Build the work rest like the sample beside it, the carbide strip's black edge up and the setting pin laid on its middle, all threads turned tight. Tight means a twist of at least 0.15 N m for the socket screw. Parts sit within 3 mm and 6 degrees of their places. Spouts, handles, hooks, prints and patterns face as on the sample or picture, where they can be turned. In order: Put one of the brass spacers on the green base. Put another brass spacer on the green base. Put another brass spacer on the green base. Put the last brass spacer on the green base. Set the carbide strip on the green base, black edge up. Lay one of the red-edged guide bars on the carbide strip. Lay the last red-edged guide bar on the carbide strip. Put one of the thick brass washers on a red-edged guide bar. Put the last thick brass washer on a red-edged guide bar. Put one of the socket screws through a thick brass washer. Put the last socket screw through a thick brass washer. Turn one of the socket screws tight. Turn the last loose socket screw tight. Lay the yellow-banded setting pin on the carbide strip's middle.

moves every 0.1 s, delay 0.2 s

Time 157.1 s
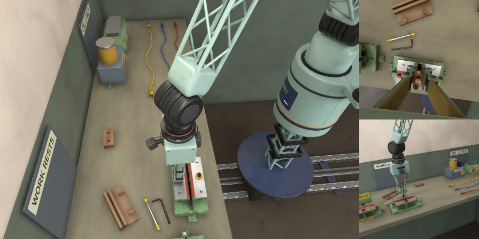C550 R501689349500600500498500600010e557508391

R500499500500530500500
R500500501500521500500
R500500501500515500500
R500500501500513500500
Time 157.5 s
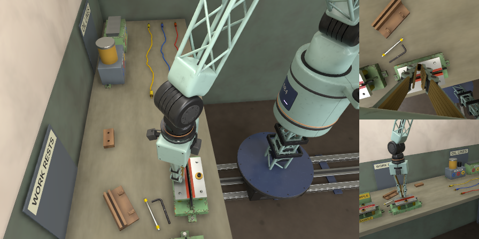C550 R501689349500600500536500593011e557508390

R500500500500512500500
R500500500500511500500
R500500501500509500500
hold
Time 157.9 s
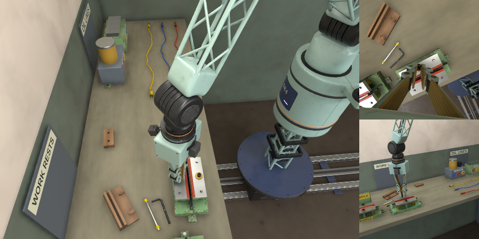C550 R501689349500600500553500585011e556508391

hold
hold
R500500500500501500510
hold
hold
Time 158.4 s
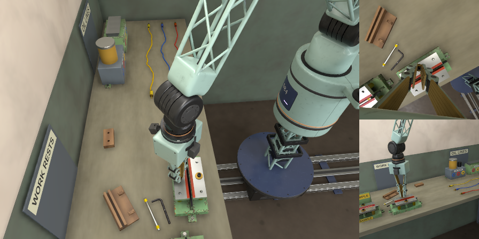C550 R501689349500600500556500583011e556508391

hold
R500494500500499500500
R500485500
R497480496498496503540
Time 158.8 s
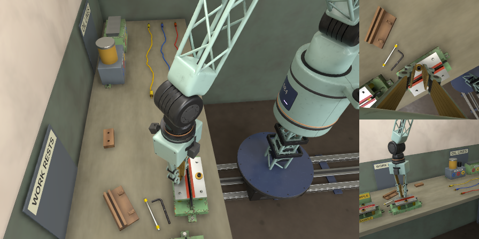C550 R501689349500600500557500582021e557508391

R490483487494490507540
R485490481492485510540
R483497481492483512540
R484501481492483513540
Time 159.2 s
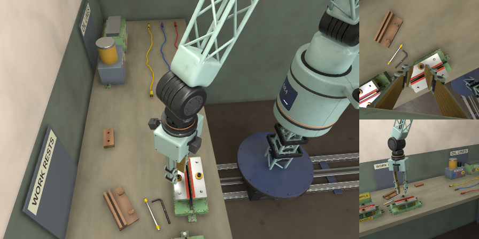C550 R499682346493600494548508587052e561503393

R486502482494483513540
R486503483495483514540
R487504483497483515532
R487505484498483516500
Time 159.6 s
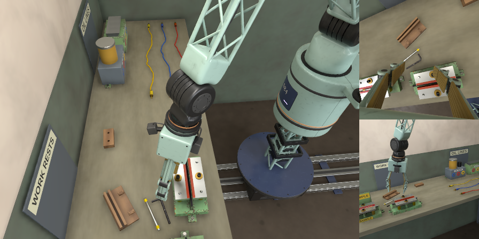C550 R492682338479596482522523595109e561503393

R488506483499483516500
R488509485501484516500
R488513487503485517500
R489517488504485517500
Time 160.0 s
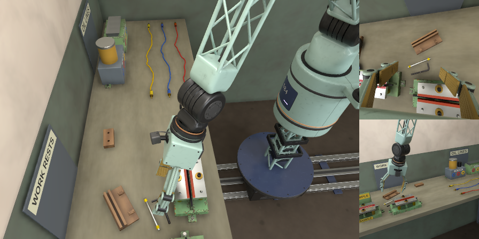C550 R486684331465590473492526596134e561506389

R491522490505485517500
R493525493506486516500
R495527495507488515500
R496525497507491512500
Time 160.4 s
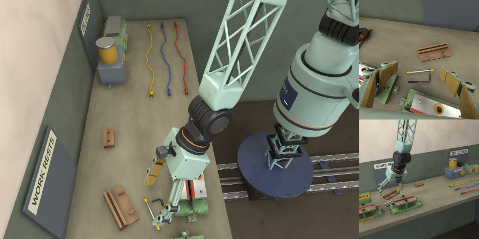C550 R482692327452582469466515593134e557515381

R498520499505494508500
R499513499503497505500
R500506500501499502500
hold
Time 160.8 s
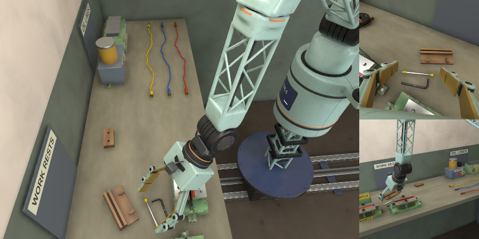C550 R480701325444577470454501589134e554524374

hold
hold
R498506499
R497511499
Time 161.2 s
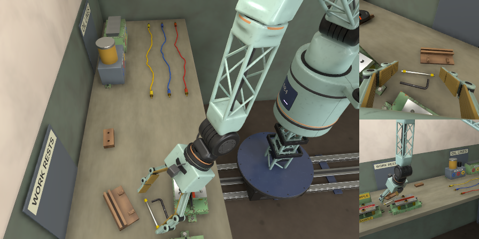C550 R480702325443576470453500588134e554524374

R497513499
R498509499
hold
hold
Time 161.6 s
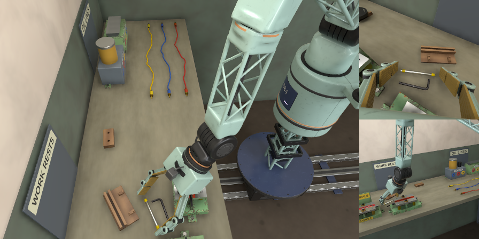C550 R480706325443577470453500588134e552528372

hold
R500500500500500500479
hold
hold
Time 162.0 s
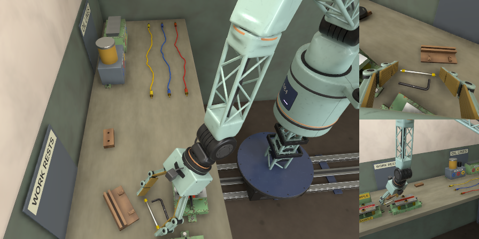C550 R479707325443577470453500588134e552528372

hold
hold
hold
R500501500500500500492
